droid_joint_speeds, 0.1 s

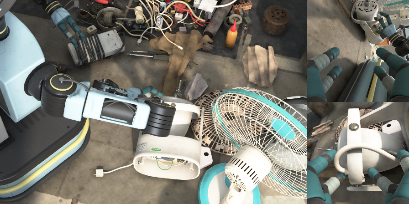R joints 75 53 -127 131 5 -101 -107, 402 -285 160, 68 -48 -56, -73 -56 -40, 95, tips 19 -41 131, 19 71 127, -19 25 131, -19 -24 131. L joints 48 67 -82 106 145 -42 61, 386 110 191, 0 -91 -41, -31 -39 87, 59, tips 18 38 131, 19 -38 131, -19 -38 131, -19 38 131. Torso joints 17. Camera -311 -932 1629, 41 38 -83, 72 -70 4

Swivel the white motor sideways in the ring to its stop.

[-0.09, 0.05, 0.11, 0.01, -0.05, -0.01, -0.08, 0.28, 0.000, 0.000, 0.000, 0.000, 0.000, 0.000, 0.000, -0.014, 0.000, 0.000, 0.014, 0.000, 0.02, 0.02, 0.00, 0.02, -0.01, 0.00, 0.03, 0.47, 0.000, 0.000, 0.000, 0.000, 0.000, 0.000, 0.000, 0.000, 0.000, 0.000, 0.000, 0.000, -0.009]
